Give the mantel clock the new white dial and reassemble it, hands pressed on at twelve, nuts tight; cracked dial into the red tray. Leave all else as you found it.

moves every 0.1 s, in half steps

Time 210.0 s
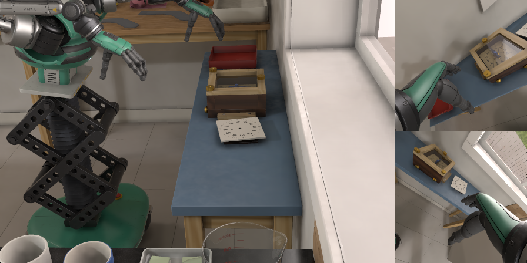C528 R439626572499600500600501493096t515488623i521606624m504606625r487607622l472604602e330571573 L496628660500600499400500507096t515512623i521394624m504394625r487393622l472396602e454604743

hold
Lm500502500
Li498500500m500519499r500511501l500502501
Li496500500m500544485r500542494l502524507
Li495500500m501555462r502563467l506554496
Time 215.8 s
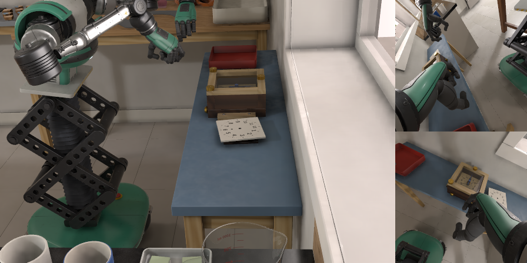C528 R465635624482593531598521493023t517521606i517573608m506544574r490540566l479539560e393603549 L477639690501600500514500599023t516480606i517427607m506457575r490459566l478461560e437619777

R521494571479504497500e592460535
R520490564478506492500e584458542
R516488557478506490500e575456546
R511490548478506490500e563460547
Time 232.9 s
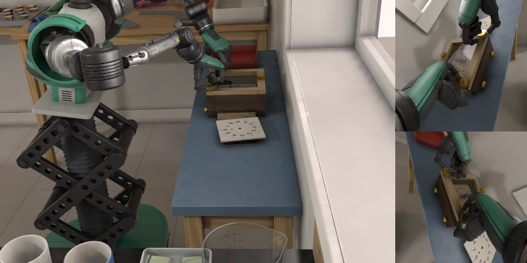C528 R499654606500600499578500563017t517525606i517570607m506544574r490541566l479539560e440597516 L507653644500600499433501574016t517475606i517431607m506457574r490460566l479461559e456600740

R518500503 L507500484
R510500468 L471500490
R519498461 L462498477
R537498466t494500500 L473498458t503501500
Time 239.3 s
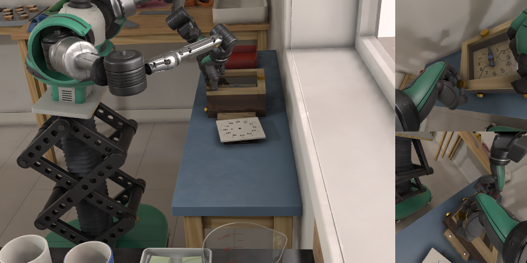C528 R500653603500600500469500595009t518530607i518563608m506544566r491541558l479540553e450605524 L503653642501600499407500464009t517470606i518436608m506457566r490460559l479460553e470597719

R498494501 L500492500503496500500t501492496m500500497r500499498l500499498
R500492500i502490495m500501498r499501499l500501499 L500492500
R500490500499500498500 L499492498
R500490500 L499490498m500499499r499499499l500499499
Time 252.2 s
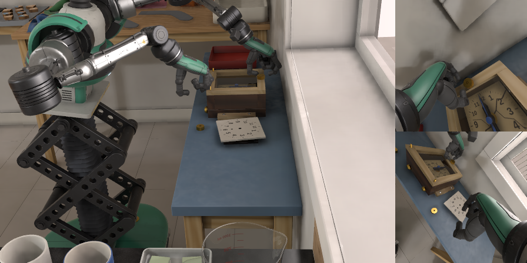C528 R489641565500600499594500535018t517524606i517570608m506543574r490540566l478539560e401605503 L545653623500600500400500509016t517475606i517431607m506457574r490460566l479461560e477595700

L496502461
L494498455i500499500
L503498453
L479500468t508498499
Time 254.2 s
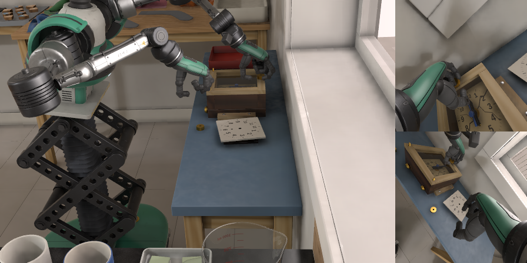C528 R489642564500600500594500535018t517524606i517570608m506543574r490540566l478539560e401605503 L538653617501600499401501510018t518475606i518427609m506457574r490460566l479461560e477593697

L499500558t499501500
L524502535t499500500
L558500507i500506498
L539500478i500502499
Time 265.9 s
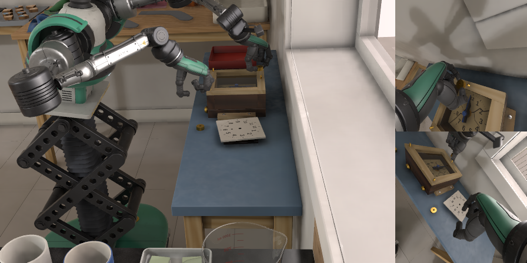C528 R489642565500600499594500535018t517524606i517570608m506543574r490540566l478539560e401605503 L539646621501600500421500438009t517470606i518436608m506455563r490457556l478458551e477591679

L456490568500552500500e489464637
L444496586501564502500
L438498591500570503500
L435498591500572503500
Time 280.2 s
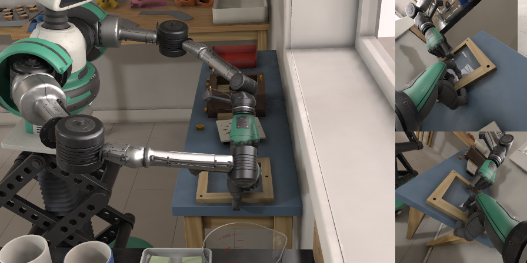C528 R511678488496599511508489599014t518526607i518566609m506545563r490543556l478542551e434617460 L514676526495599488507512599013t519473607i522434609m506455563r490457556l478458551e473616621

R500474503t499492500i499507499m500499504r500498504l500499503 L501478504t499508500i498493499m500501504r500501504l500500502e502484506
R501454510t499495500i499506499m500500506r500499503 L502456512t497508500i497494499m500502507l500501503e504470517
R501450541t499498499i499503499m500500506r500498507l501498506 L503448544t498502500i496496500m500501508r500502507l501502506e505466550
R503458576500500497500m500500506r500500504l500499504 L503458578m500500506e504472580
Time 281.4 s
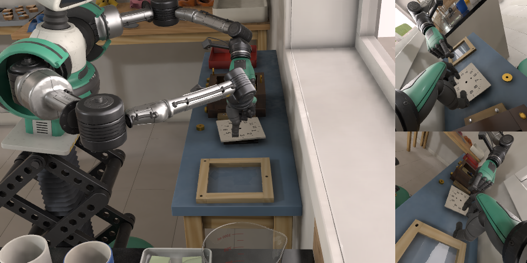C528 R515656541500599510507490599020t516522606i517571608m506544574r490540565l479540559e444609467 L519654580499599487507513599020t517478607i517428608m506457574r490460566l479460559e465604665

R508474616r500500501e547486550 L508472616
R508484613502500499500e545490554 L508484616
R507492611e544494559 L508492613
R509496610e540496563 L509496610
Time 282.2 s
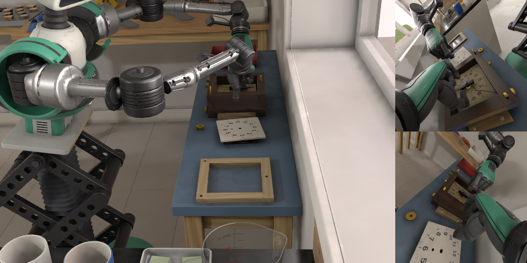C528 R519653589500599511507489599020t516522606i517571608m506544574r490540566l479539560e463606495 L522651627499599487508513599020t517478607i517428608m506457574r490460566l479460559e451604684

R506502591e522498576 L507502593
R505500571 L505500571
R502500540 L502498540
L500498513
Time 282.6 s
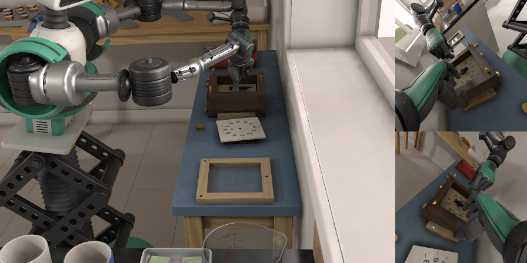C528 R520653602501599510507489599020t516522606i517571608m506544574r490540566l479539560e466606509 L523652640499599487508513599020t517478607i517428608m506457574r490460566l479460559e448605686

L499498498502500499500
hold
hold
L500500500
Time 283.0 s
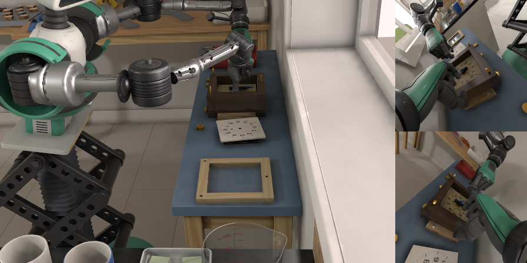C528 R520653601501599511507489599020t516522606i517571608m506544574r490540566l479539560e466606508 L523652640499599488508512599020t517478607i517428608m506457574r490460566l479460559e448605686

hold
R502508499 L502510499
R504524499500502500500 L505526496
R506534500 L505536496500502500500
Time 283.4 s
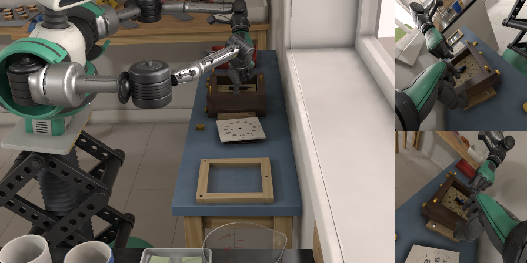C528 R520656601501599511508489599020t516522606i517571608m506544574r490540566l479539560e466607509 L524655639499599488508512599020t517478607i517428608m506457574r490460566l479460559e449605686

R503532500 L504534499
R500528500 L501528502
R498526501 L499526498
R498520501 L499520498
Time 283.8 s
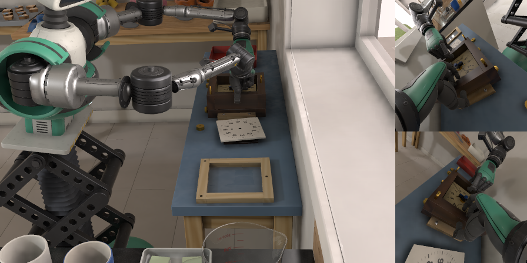C528 R520663602501599511508489599020t516522606i517571608m506544574r490540566l479539560e466611509 L524661639499599488509512599020t517478607i517428608m507457573r490460566l479460559e450608685

hold
hold
Rt500503500i500497500 Lt500497500i500503500
Rt501505500i501495500 L498504501t500495500i500505500
Ri501495500 Li500505500
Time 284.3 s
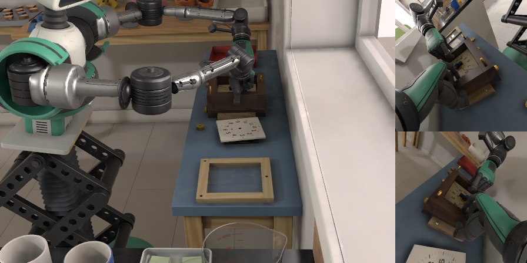C528 R520663602501599511508489599017t517525606i517569608m506544574r490540566l479539560e466612509 L524662639500599488509512599017t517476607i517431608m507457573r490460566l479460559e450608685

Ri501495500 Li501505500
Rt500502500i500495500 Lt500498500i501505500
Rt499497500i500495500 Lt500503500i501505500
Ri500497500 Li501505500
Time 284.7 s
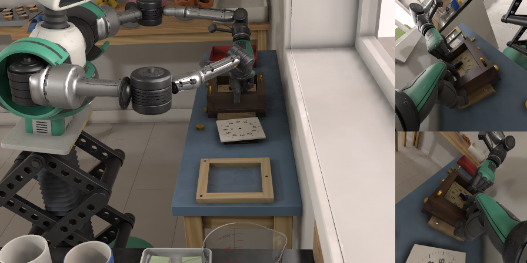C528 R520663601501599511508489599012t517526607i518564608m506544574r490540566l479539560e466612509 L524662639500599488509512599012t517474607i518437608m507457573r490460566l479460559e450608685

Rt501507497i502492496m500500499r500500499l500501499 Lt500496498i500504498
Rt502518493i503485491m500500497r500500497l501500497 Lt501485495i502512493m500500499r500500498l500500498
Rt503524489i504480486l501500497 L500504503t502478490i504518487m500500497r500500497
Rm500500497r500500497l501500497 Lt503477489i505520486l501500497
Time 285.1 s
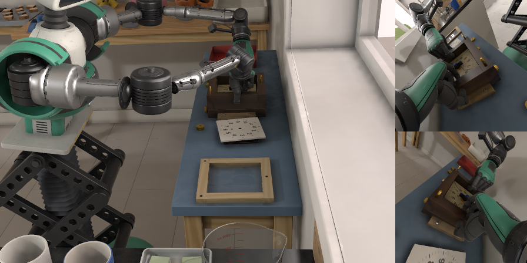C528 R520663601501599511508489599011t517527606i518563608m506544571r490540564l479539557e466611509 L524662639500599488509512599010t517473606i518438608m507457572r490460564l478460558e450608685

Rt503524488i505478485m500500497r500500497l501500497 Lt503476488i505523485m500500497r500500497
Ri504477485m500500497r500500497 Lm500500497r500500497l501499498
Rm500500497r500500497l500500498 Lm500500497r500500497l500500498
Rm500500497r500500497l500500498 Lm500500497r500500497l500500498
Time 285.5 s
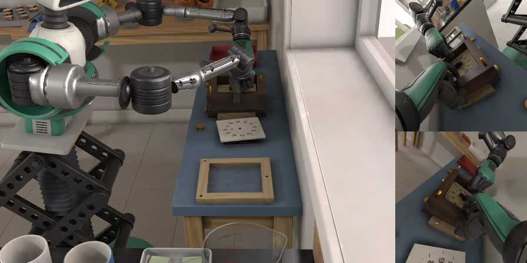C528 R520663601501599510508490599010t517528607i518563609m506544568r490540560l479539554e466611509 L524662640500599488509512599010t517472607i518437608m507457567r490460561l479460555e450608685

L499502498
R500492503m500500497r500501498l500501498 L499494498m500500497r500499497l500499498
R498482501 L499482498
R498472501 L499472498
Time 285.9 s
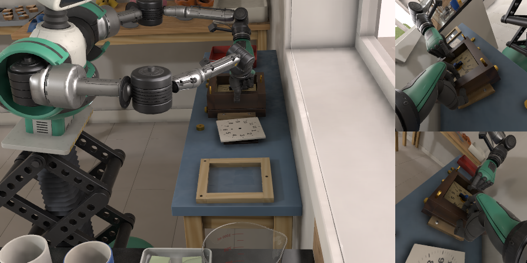C528 R520662601501599510508490599010t517528607i518563609m507544564r491541558l479540552e466611509 L524661640499599488509512599010t517472608i518438609m507457564r491459558l479459553e450608685

R498468501m500501498r499501499l500501499e500480497 L499470498m500499499r499499499l500499498
R498470501 L499470498
R498472501 L499474498
R498474501i505477483r500501499l500501500 L500472500t502476486m500499499r500499499
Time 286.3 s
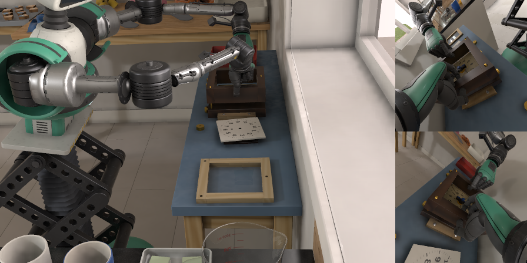C528 R520656601501599510508490599010t517528607i518563609m507545562r490542557l478541551e466607509 L524655640499599488509512599010t517472608i518438609m507456563r490459557l478458551e449607686

R500472503 L500472500e502486499
R498472501 L499474498
R498470501 L499472498
R500466500 L499468498
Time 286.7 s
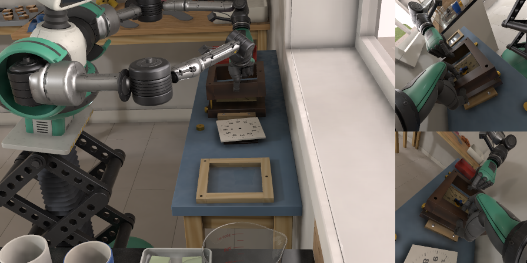C528 R520652601501600510508490599010t517528608i518562609m507545562r490542556l478542551e466605509 L524651640499599489509512599010t517472608i518438609m507455562r490458556l478458551e449605686

R500466500 L500464500
R500466500 L500458500
R500458500t502524484r500501499 L499458498
R497456500 L496456498
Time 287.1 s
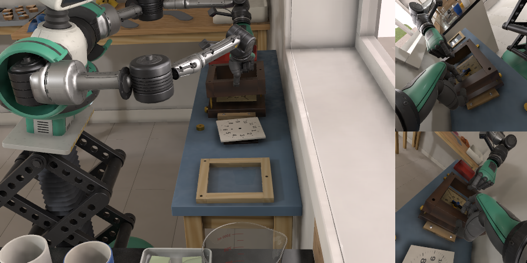C528 R521648602501600510508490599010t518528609i518562609m507545562r490543556l478542551e466604509 L525647640499599488509512599006t518471608i519444606m507455562r490458556l478458551e449603686

R496460498 L496460495t503475484i504519487r500499500
R494464502t502520489i501491498 L497470500t502483491i502511496
R501472502t502518491i501492502 L503472503t499505504i498495507m500502512r500502510l501503509
R503480500t499496503i497509512m500499512r500497510l501497508 L501480502t499502504i499499505
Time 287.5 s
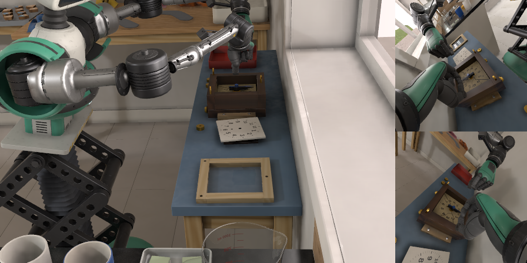C528 R520640602501599511508489599000t518537606i521546598m507545562r490543556l478542551e466600509 L524639640500599488509512599000t518461604i520450604m507456565r490458558l479459552e449601685

Rt500501501i498504510 Lt499501502
Rt500504499 Lt500497501
Ri500499501 Lt500495500
Rt500498500i499507500r500500501l500500501 Lt500501500i499494500
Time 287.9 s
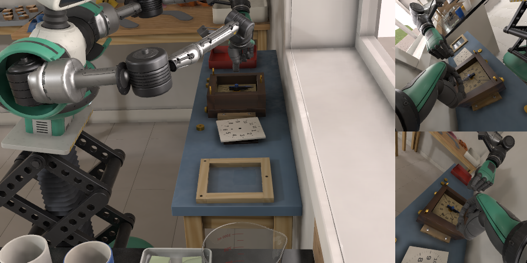C528 R520639601501599511508489599000t517539607i519551608m507544574r490540565l479539559e466600509 L524638639499599488509512599000t517461607i519449608m507457574r490460566l479461560e450601685

R500500500t500492500i498512500 Lt500508501i499489499
Rt500487500i498516499 Lt500513499i498485499
Rt499486500i498514500 Lt499515500i498485500
hold
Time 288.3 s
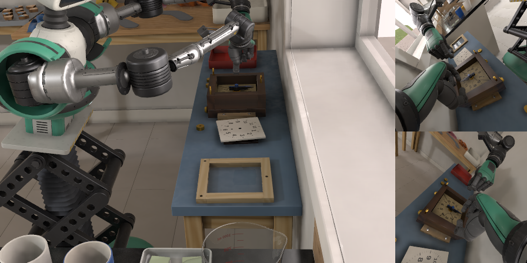C528 R521639601501599511508489599014t517527607i517568608m507544574r490540566l479539560e466600509 L524638640499599488509512599012t517473607i517433608m507457574r490460566l479461560e450601685

Lt500505500
Rt500499500
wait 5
R498498501
hold
R498498501
hold
hold
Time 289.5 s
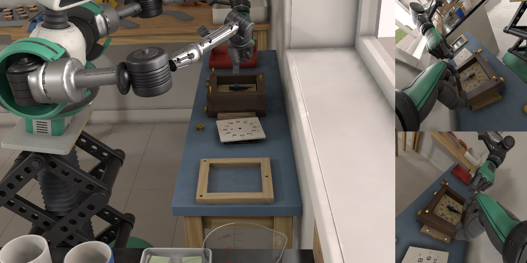C528 R520639602501599511508489599020t517523607i517571608m507544574r490540566l479539560e466600510 L524638640499599488509512599020t517478607i517429608m507457574r490460566l479461560e450601685

R500522500 L500522500
R500544500 L500544500
R499556498 L500556500
R499554498 L500554500
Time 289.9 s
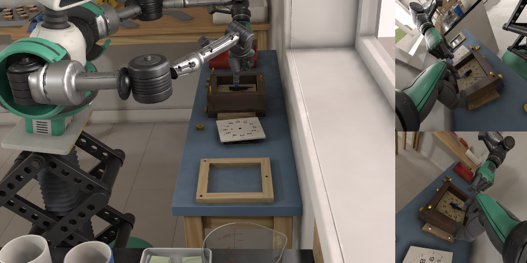C528 R520648602501599511508489599020t517523607i517571608m507544574r490540566l479539560e466604509 L524647639499599488509512599020t517478607i517428608m507457574r490460566l479461560e449604685

R499556498 L500554500
R500552500e499520498 L498552501
R500544500 L500544500
R500536500 L499536498
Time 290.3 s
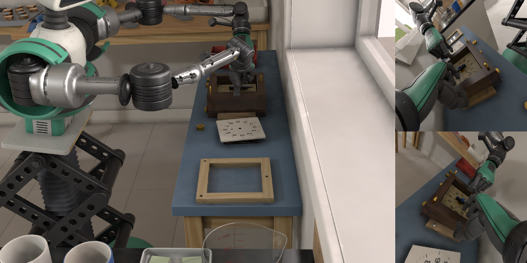C528 R520658602501599511508489599020t517523607i517571608m507544574r490540566l479539560e466609509 L524657640499599488509512599020t517478607i517428608m507457574r490460566l479461560e449608685

R497532500 L499532498e502504499
R499528498 L499528498
R500518500 L500516500
R500506500
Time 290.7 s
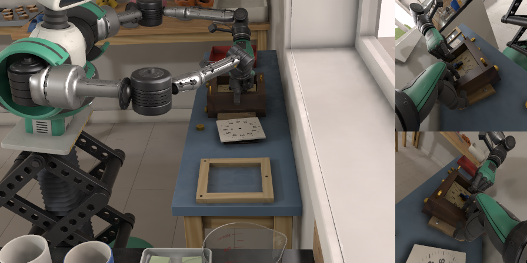C528 R520663602501599511508489599020t517523607i517571608m507544574r490540566l479539560e466612509 L524661639500599488509512599020t517478607i517428608m507457573r490460566l479461560e450609685

hold
Lm499500501
hold
Rm499500500 Lm499499502
Rt501505500i501495500 Lt500495500i501505500m500500501
hold
Ri501495500 Li500505500
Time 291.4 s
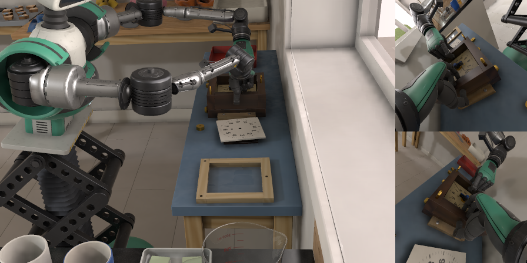C528 R520663601501599511508489599015t517526607i517568608m506544574r490540566l479539560e466612509 L524662639500599488509512599015t517474607i517432608m506457573r490460566l479461560e450609685

Ri500495500 Li500505500
Rt499497500i500495500 Lt500503500i501505500
Ri500494500 Li501506500m500500501
Ri500497499 Li501503500
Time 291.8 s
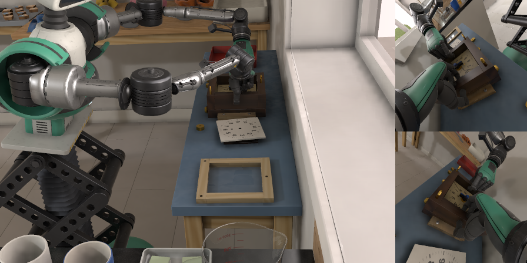C528 R520663601501599511508489599014t517525607i518563609m506543574r490540566l479539560e466612509 L524662639500599488509512599013t517475607i518437609m506457573r490460566l479461560e450609685

Rt501509497i502492495m501500499r500500499l500501499 Lt500491497i501508496m500499500r500500499l500499499
Rt502519493i503484490m501500497r500500497l501500497 Lt502481493i503515490m500500497r500500497l500500497
Rt503524489i505479486l501500497 Lt502476489i504521485l501500497
Rm500500497r500500497l501501497 L498502501m500500497r500500497l501500497
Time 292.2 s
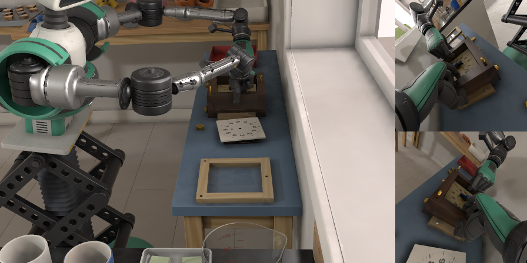C528 R520663601501599511508489599011t517527606i518562608m507543571r490540564l479539557e466612509 L525662639500599488509512599010t518472606i519438608m506457571r490460564l479461557e450609685

Rt503524488i505478485m500500497r500500497l501501497 Lt502476488i503523485m500500497r500500497l501499497
R501500502502500499500m500500497r500500497 Lm500500497
Ri505477485m500500497r500500497l500500498 Lm500500497r500500497l500500498
Lm500500497l500500498
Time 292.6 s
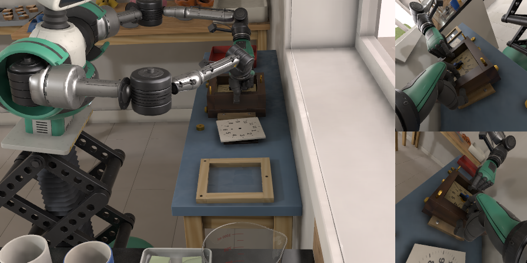C528 R520663601502599511508489599010t518528607i518563608m507544568r490540560l479540554e466612509 L524661640500599488509512599010t517472607i519437609m506456567r490460560l479460554e450609685

Rm500500497r500501497l500500498 Li504524483m500500497r500499497l500500498
hold
R500496503 L499498498m500499498r500499498l500499499
R500486503t502523487i505477484m500501498r499501499l500501499 L499486498
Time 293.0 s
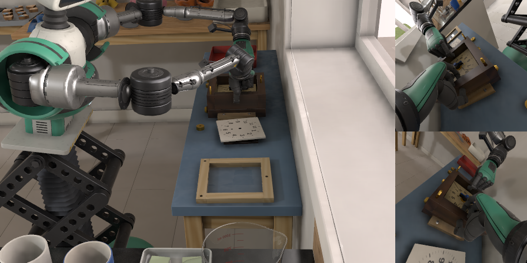C528 R520663601502599510508489599010t518528607i518563609m507544565r491541557l479540552e466612509 L524661640500599488509512599010t517471607i519437609m506456564r490459558l479460552e450609685

R500476503 L499476498
R498470501 L499468498r499499499l500499499
R498468501m500501499r500501499l500501499 L496468498
R498470501 L499472498
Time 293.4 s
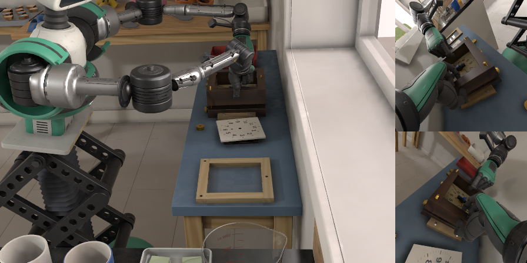C528 R520658601502599510508490599010t517528608i518563609m507545563r490542557l478541551e466610509 L524657640500599488509512599010t517471607i519437609m506455563r490458557l478459551e449607686

R500472503 L499474498r500499499
R500472503 L499472498
R498472501 L499472498
R498472501e500482500 L499472498
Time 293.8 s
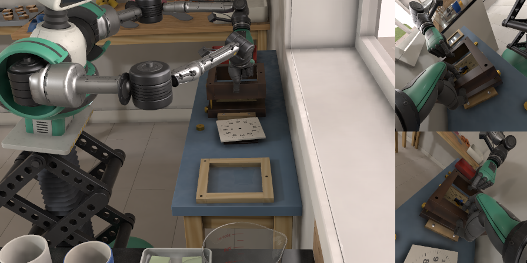C528 R520653601502599510508490599011t517528608i518563609m507545563r490542556l478542551e466608508 L524652640499599488509512599010t517471607i518437609m506455563r490457556l478458551e449606686

R498472501 L499472498
R500472503 L499472498
R498474501 L499474498
R498472501 L499472498
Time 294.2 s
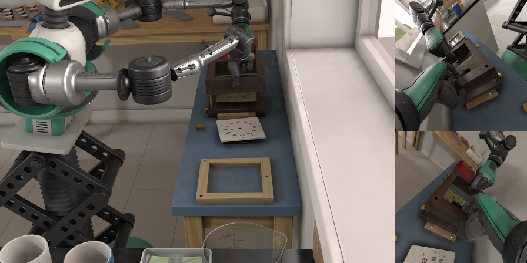C528 R520649601502599510508490599011t517528608i518563609m507545563r490542556l478542551e466604508 L524647640499599489509511599010t517471608i519437609m506455563r490457556l478458551e449605686

R501470502 L500472497
R501468502 L502470499
R503462500 L502466499
R504456502 L504460499e502482496
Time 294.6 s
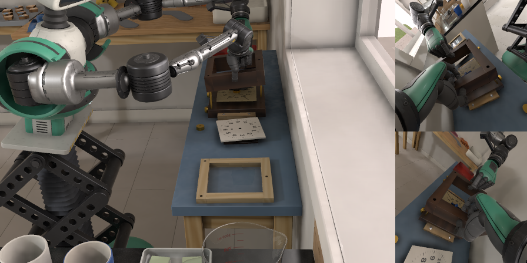C528 R519644601502599510508490599011t517528608i518562609m507545563r490542556l478542551e466603508 L523642640499599489509511599010t518472608i519437609m506455563r490457556l478458551e449603686

R506460500 L504464499
L502482499
R498494501 L499494498
hold
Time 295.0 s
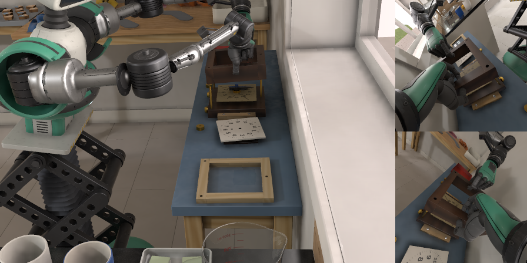C528 R521639601502599510508489599011t518528608i518562609m507545563r490542556l478542551e466601509 L525638640499599488509512599010t517472608i519437609m506455563r490457556l478458551e450601685

hold
R495496465 L495496463
R492496428501500502500e487500438 L491496427498500501500
R492496403503500503500e481500422 L489496400500500503500
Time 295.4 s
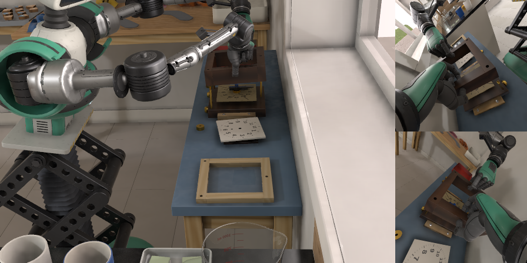C528 R520639595501599510508490599011t518528608i518562609m507545563r490542556l478542551e465601503 L524638633499599488509512599010t517472608i519437609m506455563r490457556l478458551e450601684

R491494396503498503500e476504421 L490496394500500503500
R490496394501500504500e471510422 L490498391498502504500
R491494396501500504500e468506428 L490494394
R489496397e465508433 L490496394498500504500e529490466
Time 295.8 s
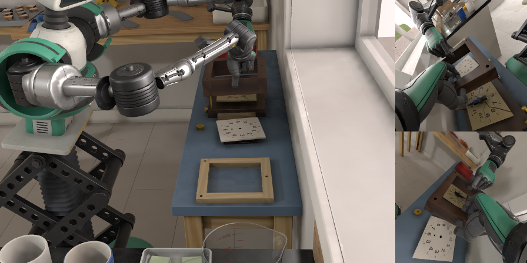C528 R518639573499599511509490599011t518528608i518562609m507545563r490542556l478542551e459602487 L522637611496599489509512599010t518472608i518438609m506455563r490457556l478458551e456600679

R488494395501500504500e463508437 L488494392
R490494394e462506443 L488494392498500501500
R490502394e459508445 L488502392498500501500
R491510396501498502500e458512449 L490510394498500501500
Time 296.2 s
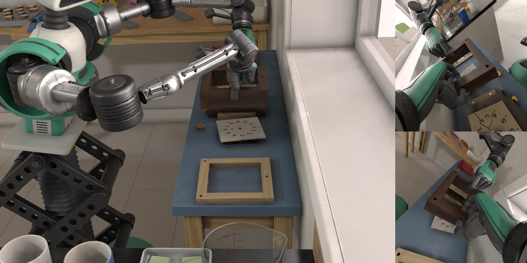C528 R516639551497599511509490599011t517528608i518562609m507545563r490542556l478542551e450603474 L519637589494599489509511599010t518472608i518438609m506455563r490457556l478458551e462598670

R491518398e460514455 L489520397498500501500
R489524400501500502500e460514458 L489526397
R489526400t501524485r500501499e461514462 L491528398
R489528400e462512467 L491528398
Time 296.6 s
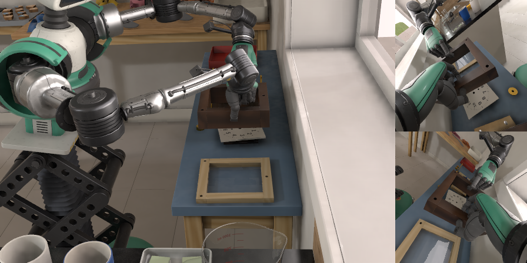C528 R514644529496599511509489599011t517528608i518562609m507545563r490542556l478542551e442606465 L517642567493599489509511599010t518472608i518438609m506455563r490457556l478458551e469599657

R492528400 L491528398
R490528401 L491528398
R490528401 L491528398
R491528398 L491528398t502476485i504523484e513512419
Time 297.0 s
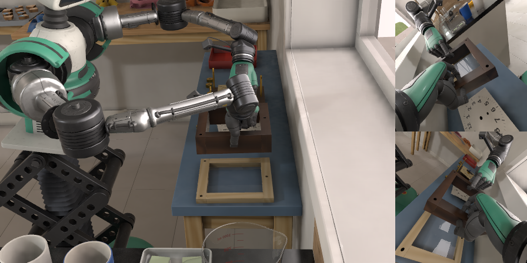C528 R512650508495599511509489599011t517528608i518562609m507545563r490543555l478542551e435609460 L515649546493599489509511599010t518472608i518438609m506455563r490457556l478458551e473602642

R490528401 L491528398e507512415
R491532414 L491532411e503518422
R493538433 L493538430e499524436
R495544463 L497544459e498526457
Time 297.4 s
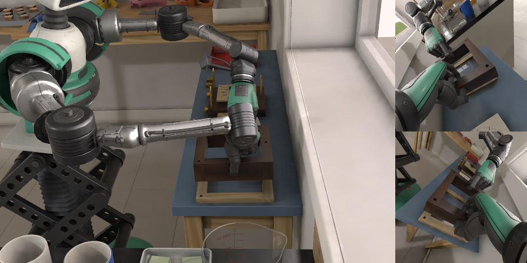C528 R511657490495599512509489599011t517528608i518562609m507545563r490543555l478542551e432611458 L513656528493599489508511599010t518472608i518438609m506455563r490457556l478458551e474605625

R497548487 L499548483e497528481
R498538501 L500540497e499522496
R500526503 L500528500
R498512504 L500512500
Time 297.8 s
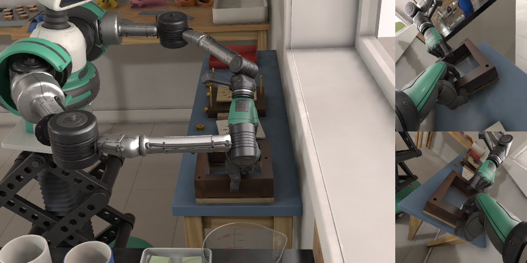C528 R510666488495599511509489599011t517528608i518562609m507545563r490543555l478542551e432614458 L513665526493599489508512599010t518472608i518438609m506455563r490457556l478458551e474610623

R498502504 L500502500
R498498504
hold
Rt501519489i504482489 Lt501482489i503519488
Rt500507497i501493497 Lt500493497i501507497
R500496503t500499500i500501500 L501498502t500501500i500499500
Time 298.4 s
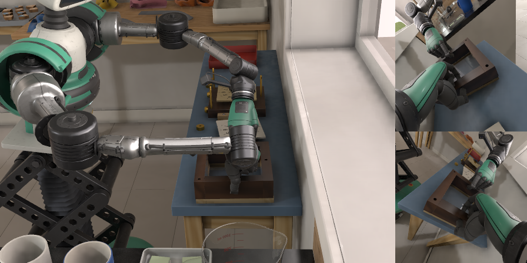C528 R510666488495599511509489599011t517528608i518562609m507545563r490543555l478542551e432614458 L513665526493599489508512599010t518472608i519437610m506455563r490457556l478458551e474610623

Rt500498500 Lt500502500
Rt500498500i500502500 L501498502t500502500i500498500
Rt500498499i500502499 Lt500502500i500498500
R498494501t499494500i499507499m500499502r500499501l500499501 L500496503t499506500i499493499m500500502r500501501l500501501
